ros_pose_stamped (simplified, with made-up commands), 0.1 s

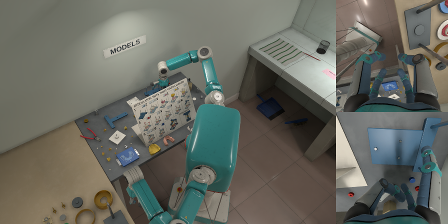R 422 -462 67, -1 1 -100, -3 -100 0, 2, tips 0 24 85, 79 0 120, 0 39 123, -79 0 120. L 326 392 199, 0 1 -100, 21 98 1, 40, tips 0 27 123, 27 0 123, 0 -27 123, -27 0 123. Base. Camera 69 876 1474, 15 -63 -77, -97 -25 2
right_pose: {position: {x: 0.4224, y: -0.4621, z: 0.0673}, orientation: {x: -1.000, y: 0.014, z: 0.007, w: 0.003}}
right_gripper: {position: 0.0024}
right_thumb: {thumb_x: 0.0000, thumb_y: 0.0236, thumb_z: 0.0851}
right_index: {index_x: 0.0791, index_y: 0.0000, index_z: 0.1202}
right_middle: {middle_x: 0.0000, middle_y: 0.0394, middle_z: 0.1230}
right_ring: {ring_x: -0.0787, ring_y: 0.0000, ring_z: 0.1202}
left_pose: {position: {x: 0.3263, y: 0.3922, z: 0.1988}, orientation: {x: -0.105, y: -0.994, z: -0.003, w: 0.001}}
left_gripper: {position: 0.0403}
left_thumb: {thumb_x: 0.0000, thumb_y: 0.0267, thumb_z: 0.1233}
left_index: {index_x: 0.0268, index_y: 0.0000, index_z: 0.1230}
left_middle: {middle_x: 0.0000, middle_y: -0.0270, middle_z: 0.1232}
left_ring: {ring_x: -0.0272, ring_y: 0.0000, ring_z: 0.1234}
base: {forward: 0.0000, left: 0.0000, turn_left: 0.000}

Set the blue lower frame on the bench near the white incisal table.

right_pose: {position: {x: 0.4431, y: -0.4487, z: 0.0694}, orientation: {x: -1.000, y: 0.029, z: 0.004, w: 0.000}}
right_gripper: {position: 0.0027}
right_thumb: {thumb_x: 0.0000, thumb_y: 0.0237, thumb_z: 0.0855}
right_index: {index_x: 0.0784, index_y: 0.0000, index_z: 0.1196}
right_middle: {middle_x: 0.0000, middle_y: 0.0393, middle_z: 0.1231}
right_ring: {ring_x: -0.0790, ring_y: 0.0000, ring_z: 0.1200}
left_pose: {position: {x: 0.3260, y: 0.3922, z: 0.1989}, orientation: {x: -0.105, y: -0.994, z: -0.003, w: 0.002}}
left_gripper: {position: 0.0405}
left_thumb: {thumb_x: 0.0000, thumb_y: 0.0266, thumb_z: 0.1233}
left_index: {index_x: 0.0269, index_y: 0.0000, index_z: 0.1226}
left_middle: {middle_x: 0.0000, middle_y: -0.0269, middle_z: 0.1233}
left_ring: {ring_x: -0.0279, ring_y: 0.0000, ring_z: 0.1231}
base: {forward: 0.0001, left: 0.0000, turn_left: 0.000}
